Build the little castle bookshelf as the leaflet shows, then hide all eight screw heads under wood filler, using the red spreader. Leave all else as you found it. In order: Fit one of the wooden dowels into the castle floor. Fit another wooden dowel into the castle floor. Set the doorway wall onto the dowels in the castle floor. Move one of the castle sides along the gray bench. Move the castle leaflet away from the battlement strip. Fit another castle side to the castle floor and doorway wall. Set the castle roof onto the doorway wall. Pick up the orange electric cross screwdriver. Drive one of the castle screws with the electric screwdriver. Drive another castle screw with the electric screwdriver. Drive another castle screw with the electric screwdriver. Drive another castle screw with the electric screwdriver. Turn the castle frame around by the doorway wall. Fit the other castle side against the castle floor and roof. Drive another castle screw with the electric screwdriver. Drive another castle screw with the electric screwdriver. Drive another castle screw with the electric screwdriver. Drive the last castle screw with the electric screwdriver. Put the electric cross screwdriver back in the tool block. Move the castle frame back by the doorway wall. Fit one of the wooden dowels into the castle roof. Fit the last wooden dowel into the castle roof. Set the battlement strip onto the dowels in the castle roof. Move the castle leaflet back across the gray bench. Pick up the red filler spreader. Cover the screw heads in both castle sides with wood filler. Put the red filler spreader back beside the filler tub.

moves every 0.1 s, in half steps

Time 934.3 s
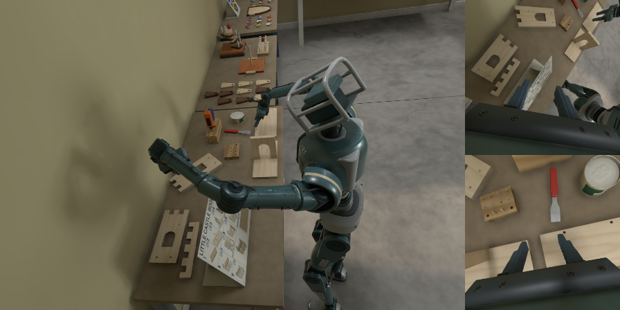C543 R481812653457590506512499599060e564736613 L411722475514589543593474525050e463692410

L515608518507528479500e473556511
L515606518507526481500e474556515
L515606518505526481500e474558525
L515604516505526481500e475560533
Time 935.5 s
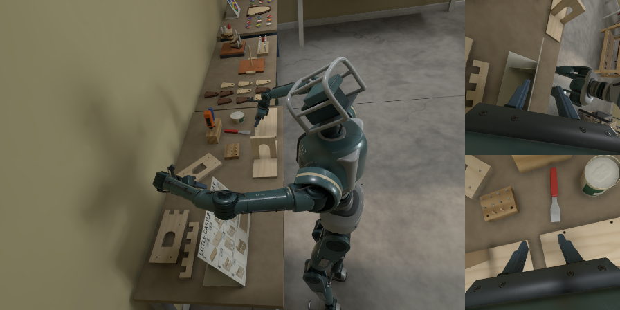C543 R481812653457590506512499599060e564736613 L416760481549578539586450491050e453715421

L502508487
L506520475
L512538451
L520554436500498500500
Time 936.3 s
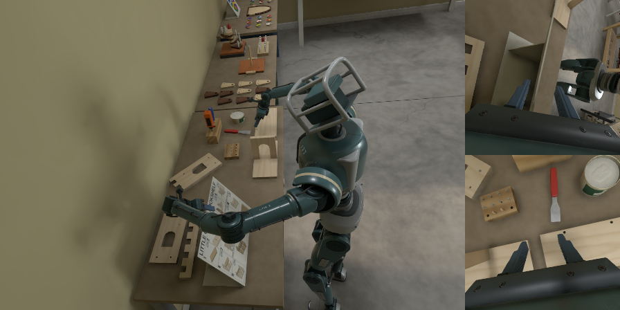C543 R481812653457590506512499599060e564736613 L422779464548578539587451492050e457722402

L513538502
L507522503
L502512502
hold
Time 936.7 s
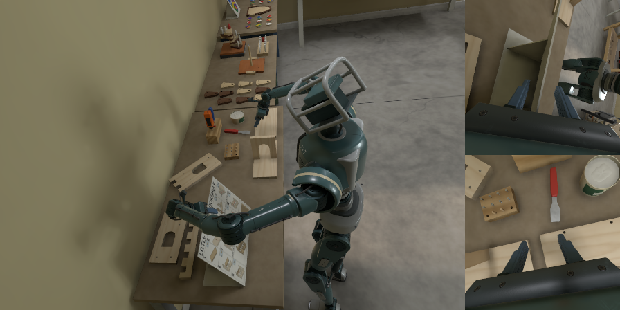C543 R481812653457590506512499599060e564736613 L424784464548578539587451492050e457723402

hold
L500500502500500500460
L500500500500500500460
L500500500500500500460
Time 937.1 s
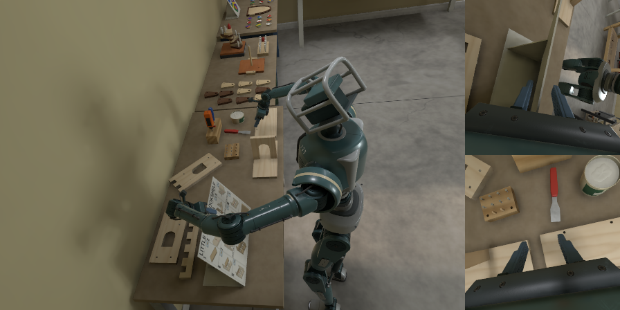C543 R481812653457590506512499599060e564736613 L424784464548579539587451492033e457723402

L500500500500500500462
hold
hold
hold
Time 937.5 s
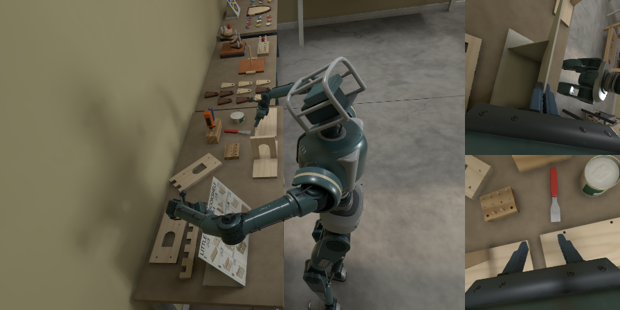C543 R481812653457590506512499599060e564736613 L424784464548579539587451492003e457723402

hold
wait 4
L500496500
hold
hold
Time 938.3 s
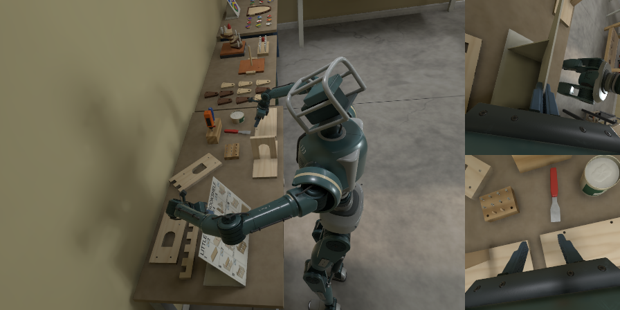C543 R481812653457590506512499599060e564736613 L423784464548579539587451492003e457723402

hold
L502486500
L502470500
L508452497
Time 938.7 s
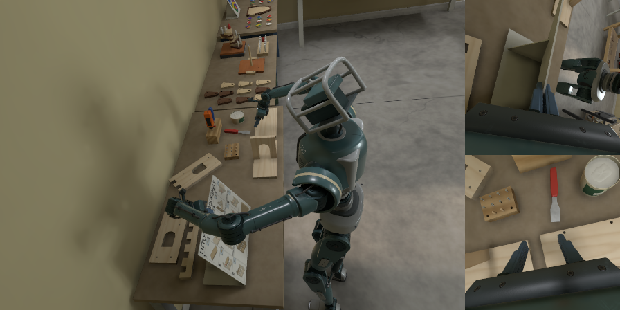C543 R481812653457590506512499599060e564736613 L424780464548579539587451492003e458722401

L521442492
L550458483e526478449
L579480474e537484431
L600496467e549496419
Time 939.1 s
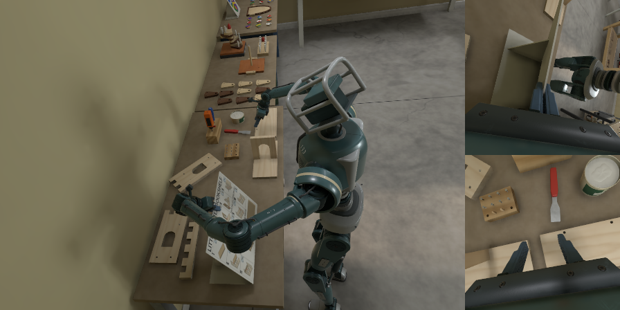C543 R481812653457590506512499599060e564736613 L436772460547579539587452493003e463718391

L606500466e554502422
L606504466e557508427
L602502468
L581502474
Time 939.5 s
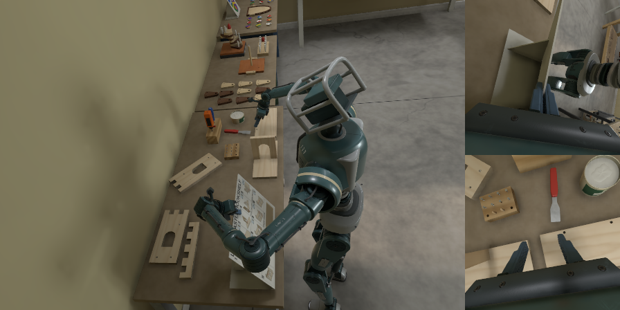C543 R481812653457590506512499599060e564736613 L458773454547579539587451493003e476719375

L556500482
L527500491
L508500499500502498500
hold
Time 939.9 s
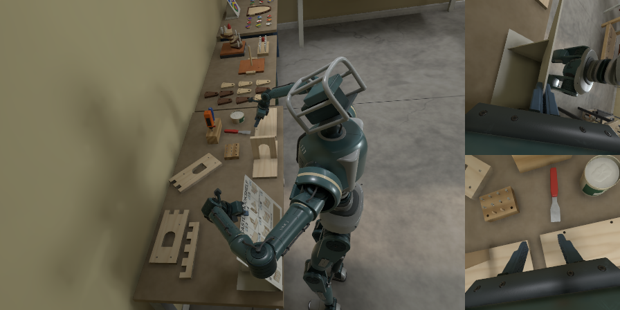C543 R481812653457590506512499599060e564736613 L463774452548579539587451492003e480721371

L500498500
L500502500
L500524500
L500544500500500498500
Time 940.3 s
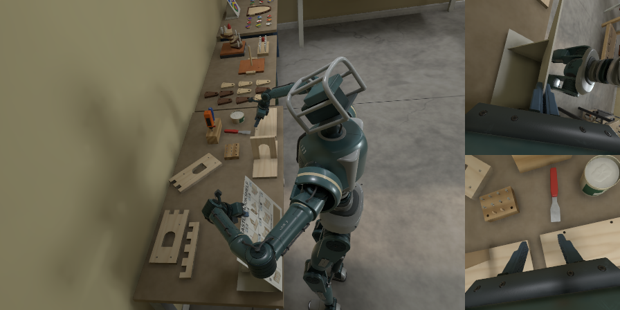C543 R481812653457590506512499599060e564736613 L463777452548579539587451492003e480721371

L500544498
L500530498
L500516500
L500510500500500500540
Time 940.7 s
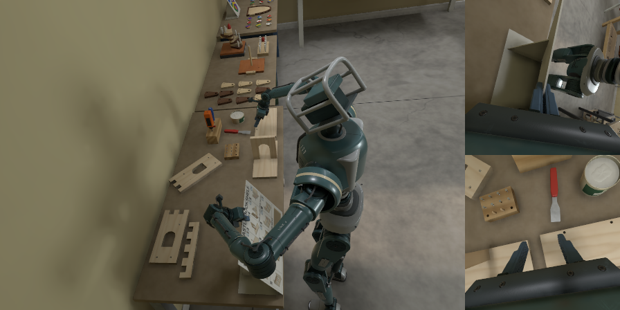C543 R481812653457590506512499599060e564736613 L463783452548579539587451492004e479723372

L500504500500500500540
L500502500500500500540
L500500500500500500533
hold
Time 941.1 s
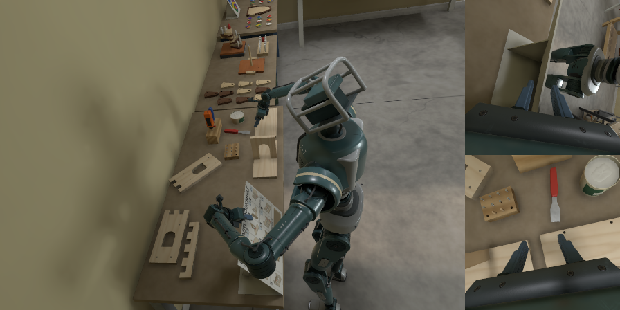C543 R481812653457590506512499599060e564736613 L463784452548579539587451492039e479723372

hold
hold
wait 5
L500502500
hold
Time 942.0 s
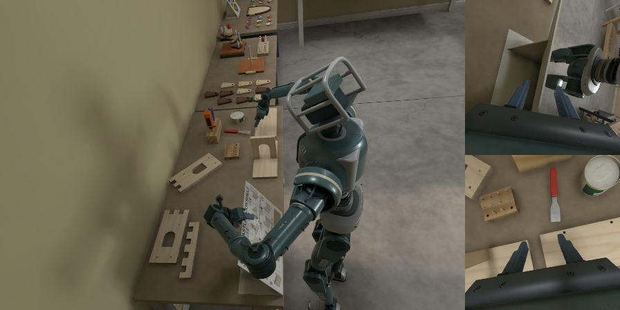C543 R481812653457590506512499599060e564736613 L463784452548579539587451492050e479723372

hold
hold
R500480500500500500540 L498490498
R500462500500500500540 L493476495
R500452500500500500540 L488454490
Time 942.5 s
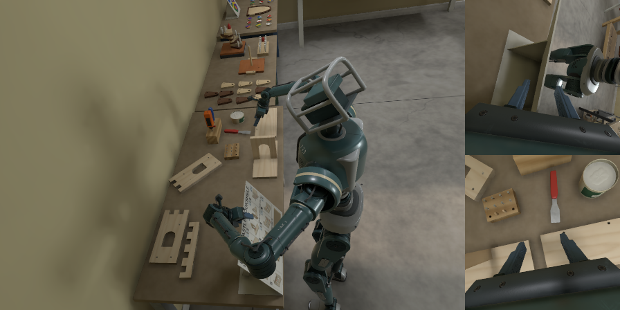C543 R480808653457590506512499599073e565734613 L463781452548579539587451492050e479723371

R502456500500500500533 L482438487e504482499
R500472500 L474428488
L464428490
L441440498
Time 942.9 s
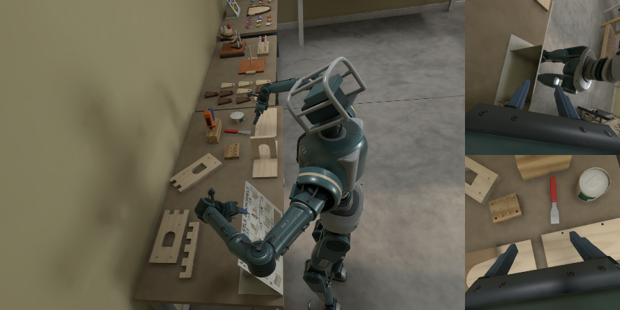C543 R481802653457590506512499599106e567732614 L457767449548579539587451492050e479719371

L422454505
L422464509
L441476508e466480540
L468486505
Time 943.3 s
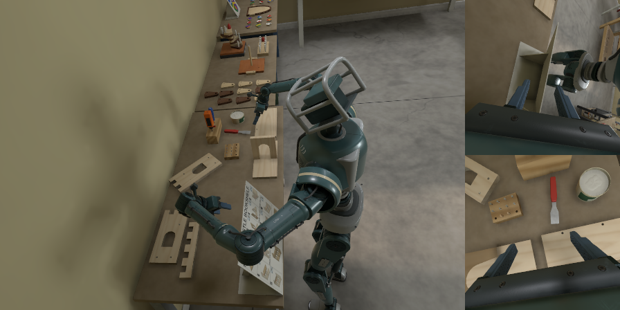C543 R480802653457590506512499599106e567732614 L442759450549578539586450491050e472715380

hold
hold
hold
hold
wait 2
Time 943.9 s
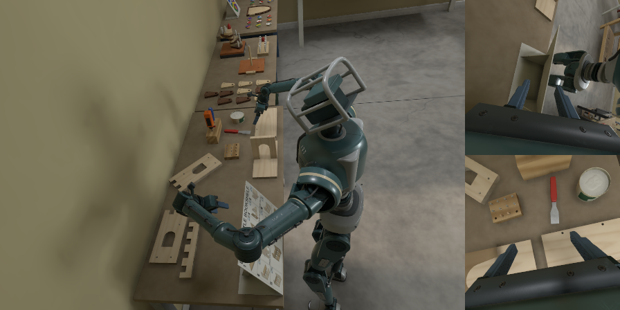C543 R481802653457590506512499599106e567732614 L441758450548578539587451491050e471715381

hold
R498500502
hold
hold
hold
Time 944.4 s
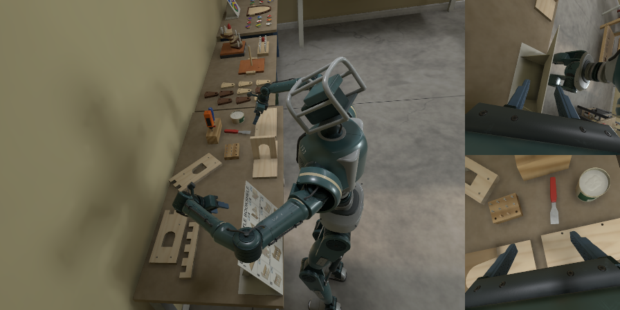C543 R480802653457590506512499599106e566733614 L441758450548578539587451491050e471715381

B499500503
B497500510
B494501521
B491501533
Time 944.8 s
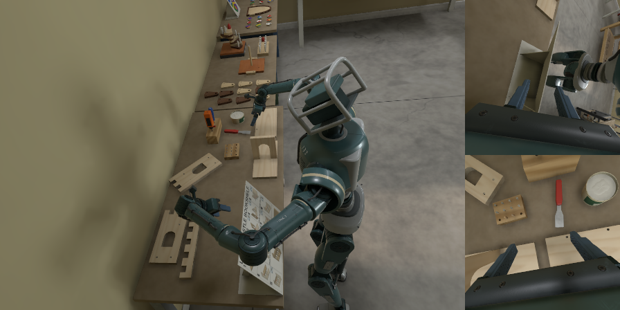C543 R474803649456590504508499600106e563733613 L444758445547578541587451495050e475715377

B487502544
B485502553
B483502560
B481502567
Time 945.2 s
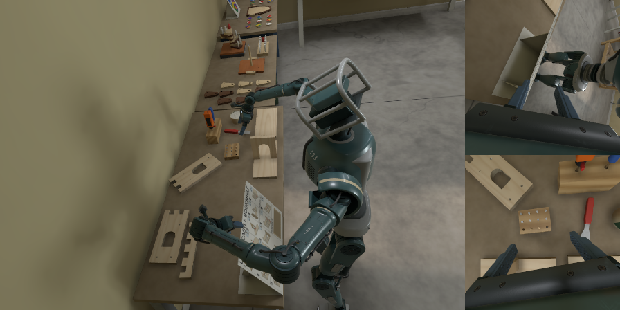C543 R454802629456590497491499600106e548733609 L457758422539578548587451510050e497715362

L500500500 B479502573
B478502577
B477502579
B477502580
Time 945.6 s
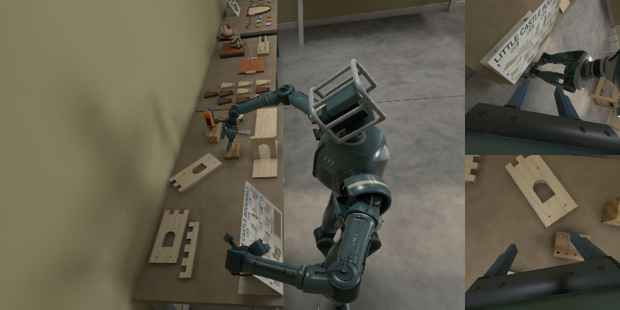C543 R431802596458590487468499595106e528733598 L482758395527578556582451529050e534715347

B477502579
B478502575
B480502570
B482502565
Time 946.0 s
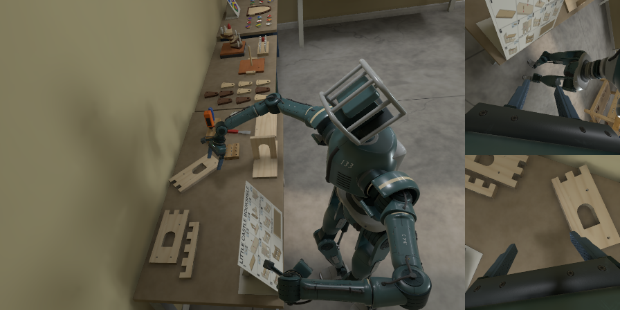C543 R417802560462590478448499586106e510733584 L510758376514578561574451547050e573715340

B484502558
B486502550
B489502540
B492501528
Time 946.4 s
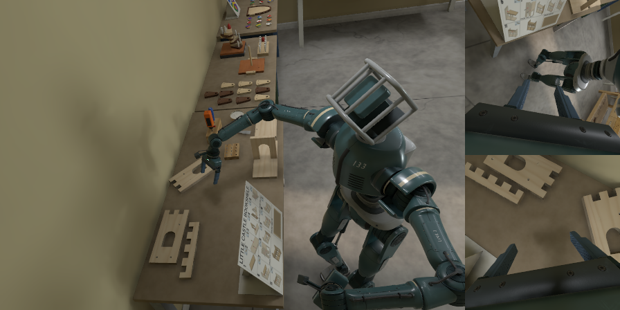C543 R412802536466590473437499578106e500733571 L530758367505578562566451556050e600715340

B495501517
B498500508
B500499507
B502498515
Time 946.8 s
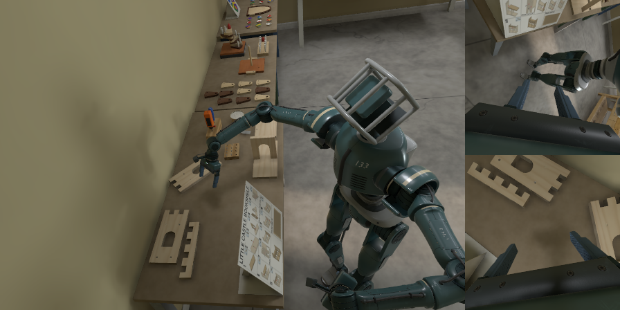C543 R410802531466590472434499575106e498733568 L534758365504578562565451558050e606715341

B503497528
R502500498 B504496540
B505494549
B505493558
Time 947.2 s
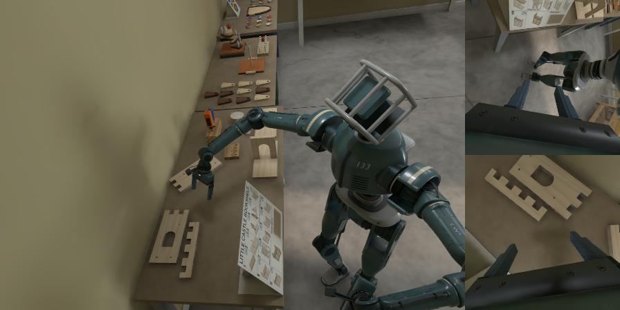C543 R402802508470590468425499567106e486733558 L546758359496578562557451566050e618715344

B506493565
B507492572
B508492576
B508491578
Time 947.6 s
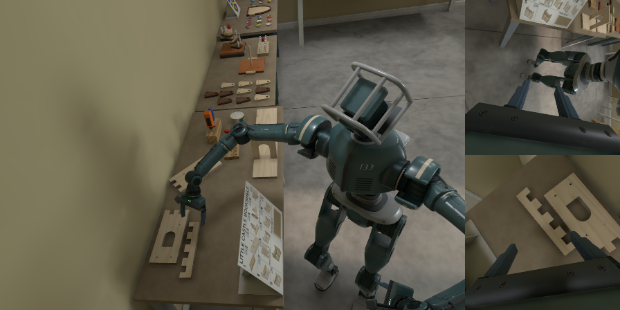C543 R395802467478590462413499549106e467733535 L568758353482578560541451577050e641715353

B508491579
B508491579
B508492577
B508492573
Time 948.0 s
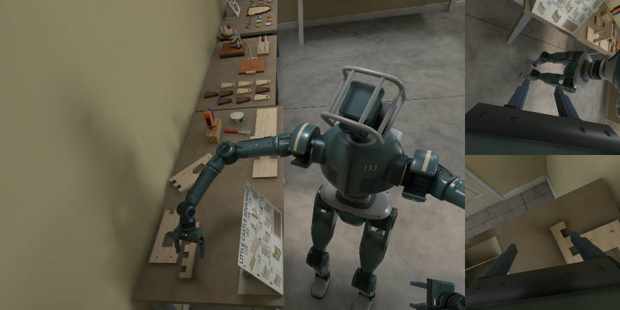C543 R398802423487590458404499527106e451733505 L592758352469578554522451584050e663715368

B507492568
B506493561
B505494553
B504495543
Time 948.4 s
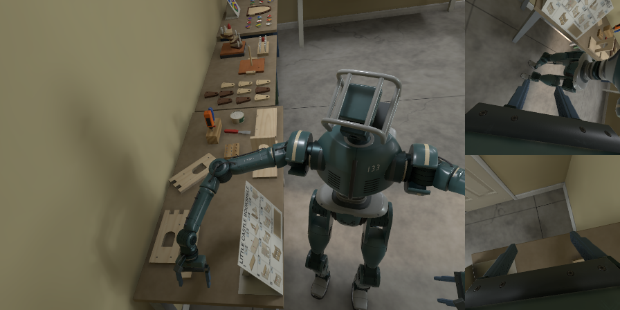C543 R406802391495590457401499510106e444733479 L609758354460578548507451587050e678715384

B503496533
B502498522
B501499511
hold
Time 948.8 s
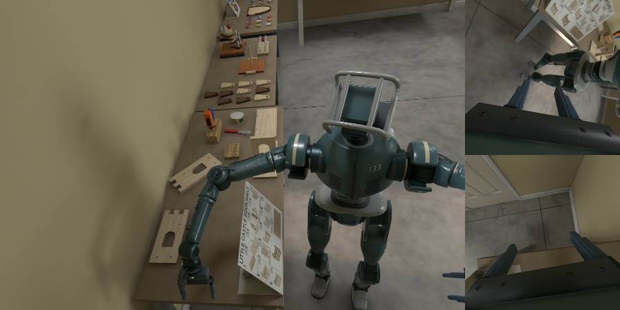C543 R410802380497590456400499505106e443733469 L615758356458578545502451587050e683715391

hold
hold
hold
R490504514505494505500
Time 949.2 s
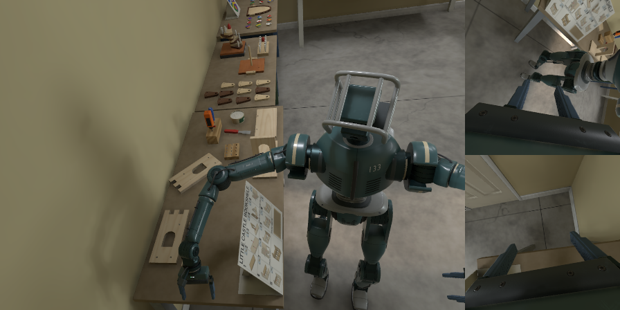C543 R410802381497590457400499504106e443733469 L615758356458578545502451587050e682715391

R479508530512486510500
R462514551521474517500
R451518567526466522500
R442522579531462525500
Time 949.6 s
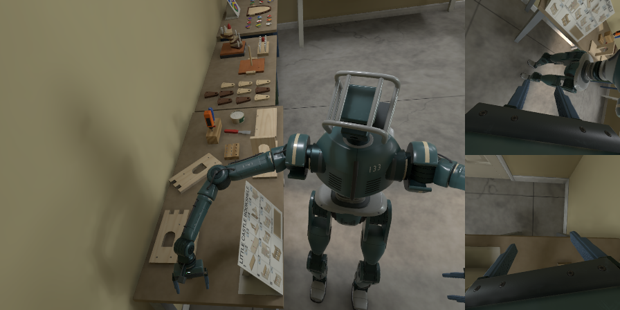C543 R401806393492595470402486483106e443732470 L615758356458578545502451587050e682715391

R442522579531460527500
R442520577531460527500
R438518579531460527500
R440518579533460525500
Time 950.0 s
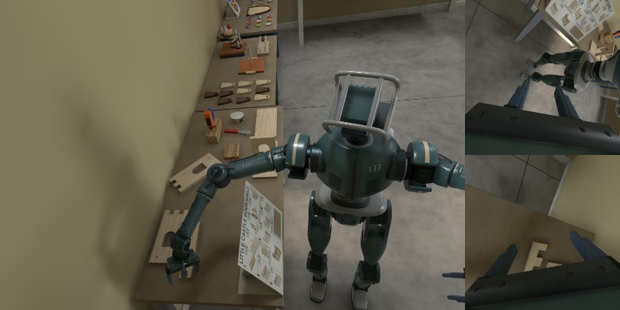C543 R388810410478597489417475451106e443733473 L615758356458578545502451587050e683715391

R438518579533460527500
R440518575531462527500e498496513
R438516576531462527500
R438514576531460527500
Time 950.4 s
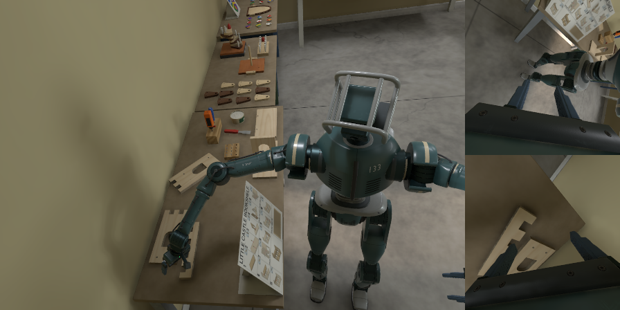C543 R375814427460592502440476423106e442733476 L615758356458578545502451587050e683715391

R440516577531460527500
R439516573531460527500
R439516573531462527500
R439514571531462525500
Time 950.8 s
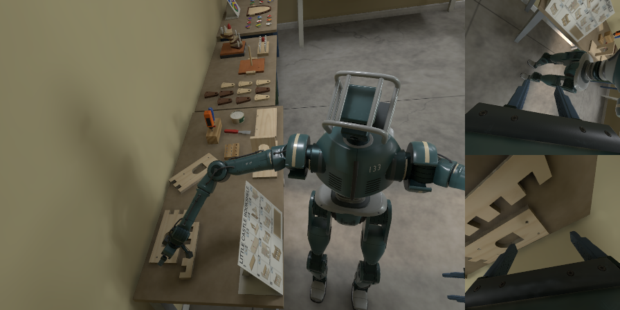C543 R362817443441580508470487406106e442734480 L615758356458578545502451587050e683715391

R443512569528464524500
R456510552522470521500
R471506533515480514500
R485502517507490507500
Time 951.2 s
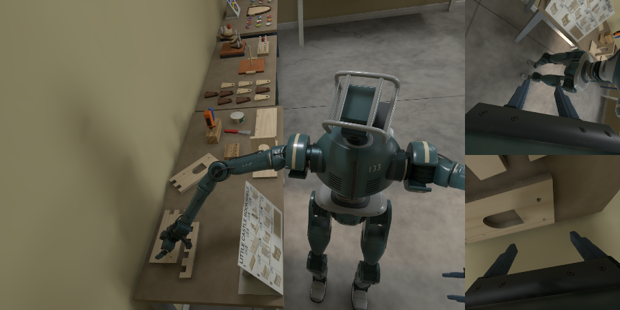C543 R353819453430571507490499401106e443736483 L615758356458578545502451587050e683715391

hold
hold
hold
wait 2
R502502500e501510508
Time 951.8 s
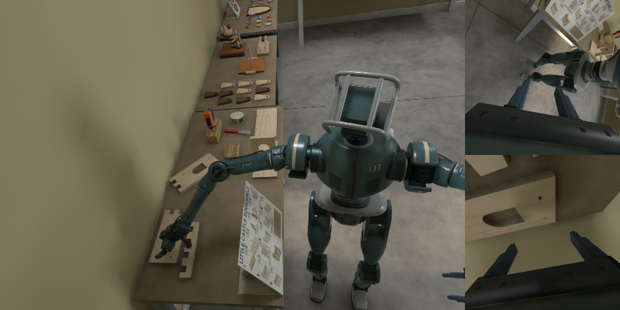C543 R353819453429571507490499401106e443737483 L615758356458578545502451587050e683715391

Re502514512
Re502514512
hold
Re502516510
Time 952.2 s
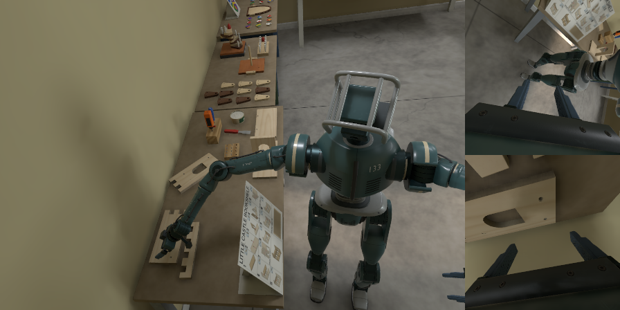C543 R353819453429570507490499401106e443739485 L615758356458578545502451587050e682715391

R500500500
Re504514511
R500500498
Re503516508
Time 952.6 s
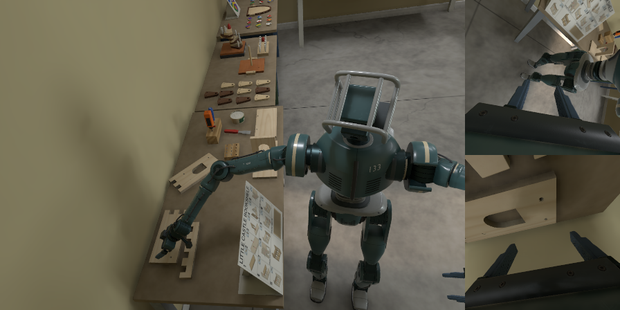C543 R353819453429570507490499400106e444742487 L615758356458578545502451587050e682715391

Re506518511
R500502502
R500500500e506516509
R500500500e506520509
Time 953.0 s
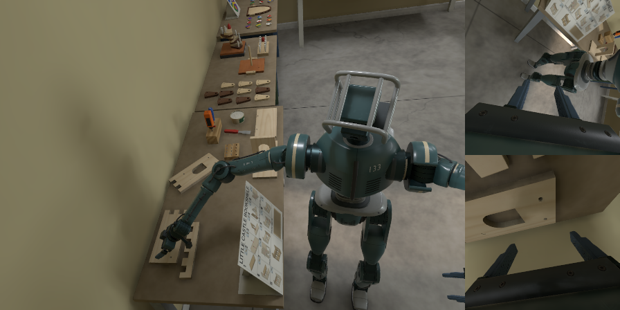C543 R353819453429570507490500400106e445745489 L615758356458578545502451587050e683715391

Re505520507
Re505520505
R500500500500502500500e507522505
Re509524505
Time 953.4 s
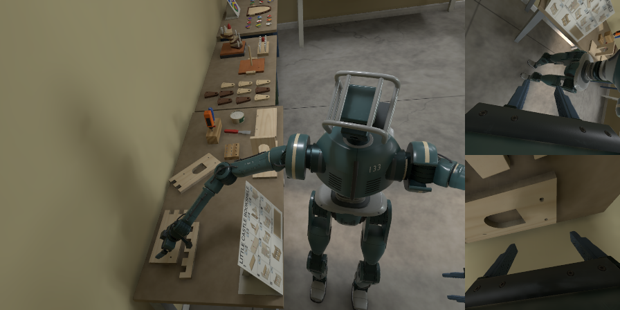C543 R353819453429570507490500401106e446750491 L615758356458578545502451587050e683715391

R500500500500500500500e509526505
Re511528504
Re513528504
Re513530502
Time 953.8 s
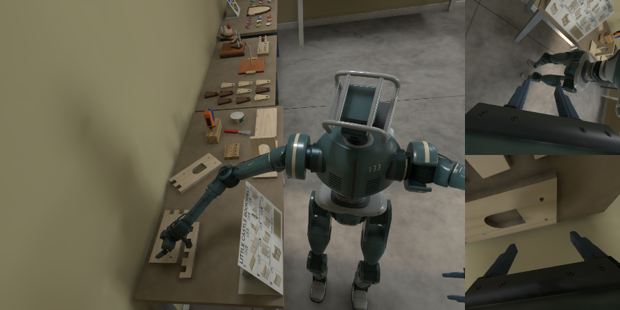C543 R353819453429570507490500401106e449755492 L615758356458578545502451587050e683715391

R500500500e514532500
Re515534495
Re517536493
Re518536489
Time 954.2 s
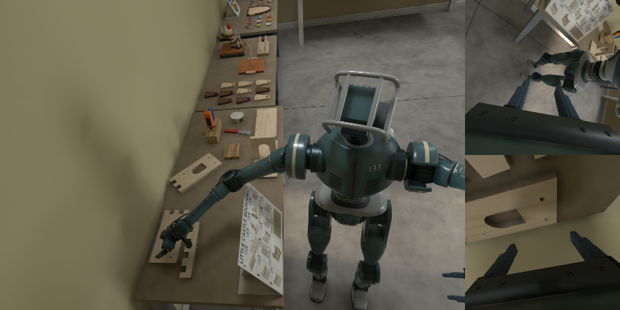C543 R353819453429570507490500401106e452762491 L615758356458578545502451587050e683715391

R500500500e518536487
Re519534483
R498514500
R495540497
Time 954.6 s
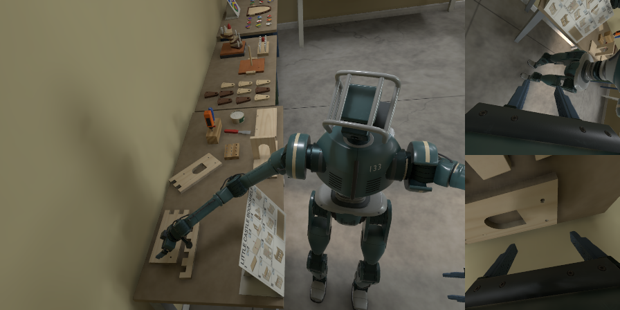C543 R353821453429570507490500401106e456769488 L615758356458578545502451587050e682714391

R487556498
R489570494
R491566495
R495554495500500502500
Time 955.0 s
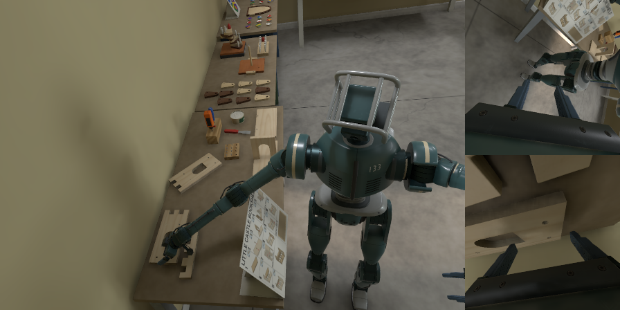C543 R351835453429570507490500401106e455769475 L615758356458578545502451587050e683714391

R500536498
R504520499e496484462
R502510502e499492480
Re499496492
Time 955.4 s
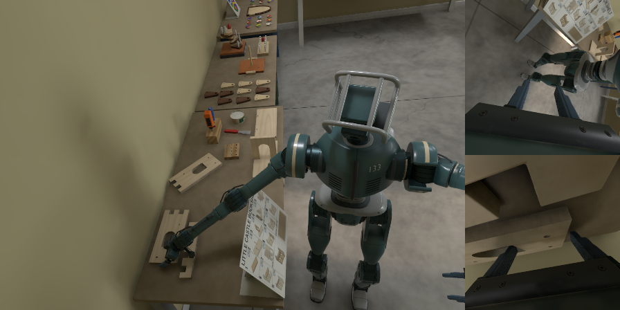C543 R351839452429570507490500401106e455765465 L615758356458578545502451587050e683715391

R500502500
R500500502500500500460
R500500500500500500460
R500500500500500500460
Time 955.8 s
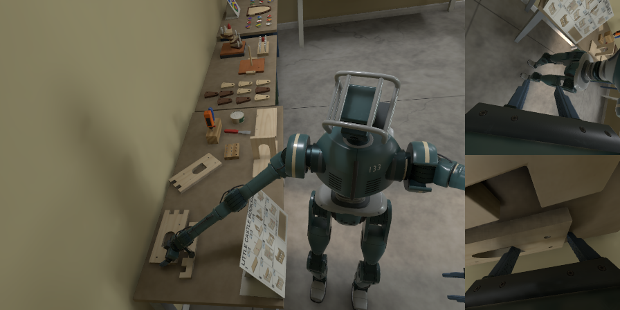C543 R351839452429570507490500401089e455765465 L615758356458578545502451587050e683715391

R500500500500500500460
R500500500500500500490
R500500500500500500490
R500500500500500500490
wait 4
R498492500
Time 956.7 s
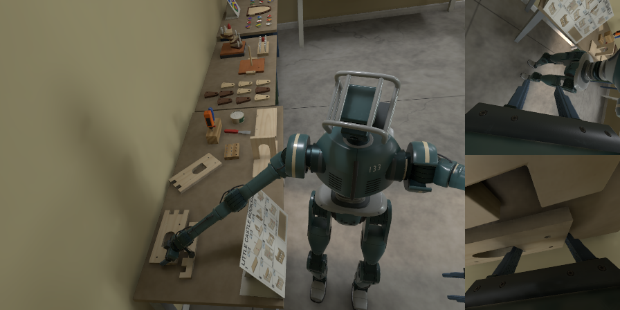C543 R351839452429570507490500401085e455765465 L615758356458578545502451587050e682715391

R496480499
R496456501
R500438498
R507438483
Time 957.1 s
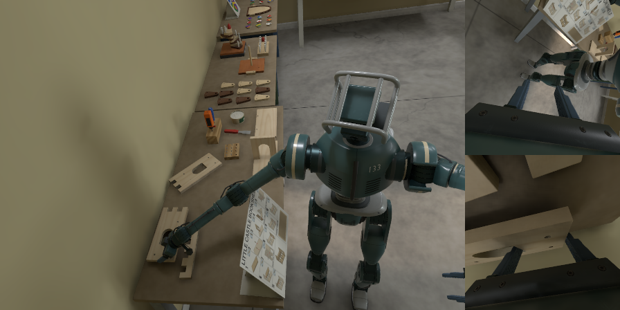C543 R351830452429570507489499401085e456770476 L615758356458578545502451587050e682715391

R510444466
R519450444
R530450428
R540446422
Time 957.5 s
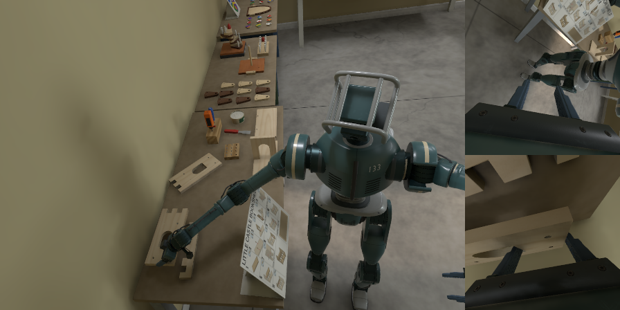C543 R356820439429570507489499401085e456771478 L615758356458578545502451587050e682715391

R542434426
R544428434
R546426437
R546424439
